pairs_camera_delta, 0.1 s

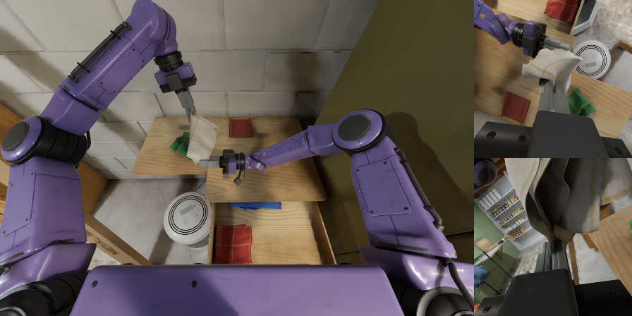R -128 16 598, -100 1 -5, -5 -53 84, 6. L -145 -150 497, 21 72 66, -97 24 5, 3. Base. Head 0 54. Camera 1530, 0 -58 -81

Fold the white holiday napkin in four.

R: position x=+0 y=+0 z=+0 rotation rx=+0.0 ry=+0.0 rz=+0.0 grip=-2 | L: position x=+0 y=+0 z=+0 grip=+2 | head pan=+0.0 tilt=-0.1
